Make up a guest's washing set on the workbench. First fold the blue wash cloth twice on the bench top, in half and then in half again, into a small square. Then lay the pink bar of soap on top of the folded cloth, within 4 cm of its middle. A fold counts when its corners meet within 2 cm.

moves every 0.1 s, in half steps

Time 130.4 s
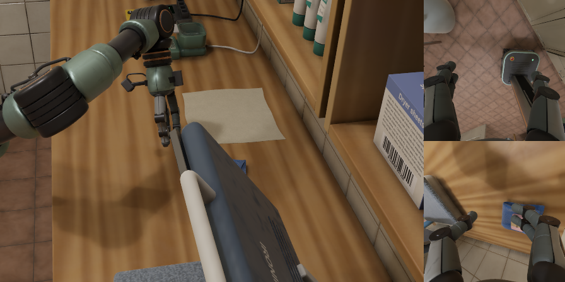C537 R482695512515587453513546588060t500461645i512538647m488537646e434647470 L297723634500600500583500444126t500575645i512426647m488426647e225649605

hold
hold
hold
hold
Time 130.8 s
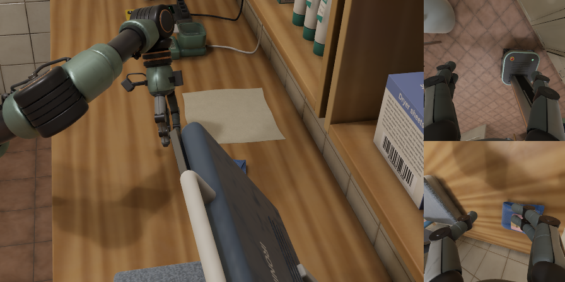C537 R482695512515587453513546588060t500461645i512538647m488537646e434647470 L297723634500600500583500444126t500575645i512426647m488426647e225649605

done
